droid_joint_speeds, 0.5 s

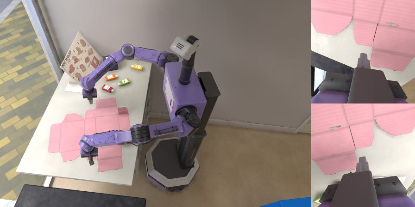R joints 99 26 54 63 -49 -73 -39, 642 -223 62, 8 0 -100, 100 0 8, 0. L joints 110 15 28 63 -25 -60 -53, 642 224 62, 8 0 -100, -100 1 -8, 0. Torso joints 832. Base. Camera 409 857 1394, -14 -60 -79, -98 17 5

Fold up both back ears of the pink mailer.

[-0.19, -0.09, -0.01, -0.18, -0.05, 0.16, -0.23, 1.00, -0.20, -0.04, -0.01, -0.12, -0.06, 0.13, -0.13, 1.00, 0.000, 0.000, 0.000, 0.000]
